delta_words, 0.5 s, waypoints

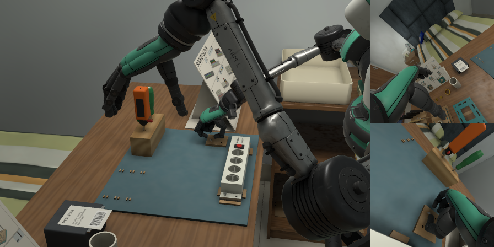R 66 746 1345, 3 99 16, -97 0 23, 10, tips 18 29 107, 18 65 108, 7 43 74, -10 40 66, -21 39 60. L -73 313 678, 0 100 1, 98 0 -20, 96, tips 15 12 123, 21 -106 124, 4 -106 125, -13 -107 122, -28 -104 102. Base. Camera 775, -1 45 89, 100 3 0

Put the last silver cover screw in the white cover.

R left 2 down 1 near 3 tipnear 10 ccw 24 open 1t500499500i500499500m500500500r500501500l500500500 L right 0 B500500500
